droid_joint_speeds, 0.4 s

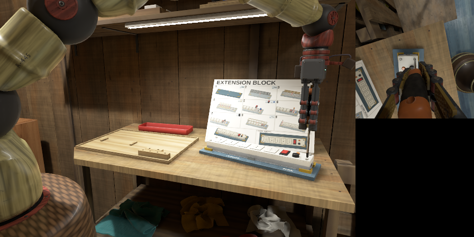R joints 29 44 12 50 0 73 -123, 710 -377 962, -1 0 -100, -100 -6 1, 27. Torso joints 140. Base. Camera -48 -530 1130, 74 64 -21, 65 -76 -2

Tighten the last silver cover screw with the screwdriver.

[0.00, 0.02, 0.01, -0.01, 0.01, -0.03, 1.22, 1.00, 0.000, 0.000, 0.000, 0.000]
